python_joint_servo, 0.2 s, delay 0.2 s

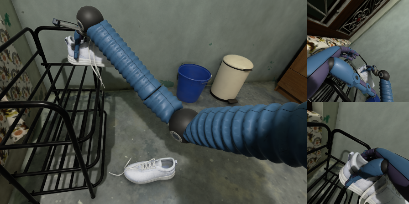R joints 59 22 1 86 0 -74 48, 986 -521 570, 39 10 -91, 64 -74 20, 73, tips 15 -1 144, 22 87 142, 5 88 142, -11 88 138. L joints 60 16 -34 98 74 -32 61, 841 -116 728, -12 -99 7, -99 12 3, 116, tips 15 27 139, 23 -111 142, 6 -111 142, -11 -111 137. Torso joints 75. Camera 366 -54 905, 31 -70 -65, -87 -49 11
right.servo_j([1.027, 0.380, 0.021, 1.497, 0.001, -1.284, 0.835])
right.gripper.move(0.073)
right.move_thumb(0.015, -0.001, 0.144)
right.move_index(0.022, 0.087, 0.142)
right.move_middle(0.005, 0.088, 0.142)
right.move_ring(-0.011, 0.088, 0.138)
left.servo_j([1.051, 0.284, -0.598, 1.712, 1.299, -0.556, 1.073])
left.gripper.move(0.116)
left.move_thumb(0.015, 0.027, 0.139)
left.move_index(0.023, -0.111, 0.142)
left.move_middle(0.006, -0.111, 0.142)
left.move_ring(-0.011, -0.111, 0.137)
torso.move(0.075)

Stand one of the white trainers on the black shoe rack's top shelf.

right.servo_j([1.137, 0.309, -0.062, 1.317, -0.083, -1.209, 0.894])
right.gripper.move(0.058)
right.move_thumb(0.016, 0.028, 0.147)
right.move_index(0.021, 0.062, 0.138)
right.move_middle(0.006, 0.074, 0.139)
right.move_ring(-0.011, 0.082, 0.137)
left.servo_j([1.051, 0.284, -0.598, 1.713, 1.297, -0.556, 1.074])
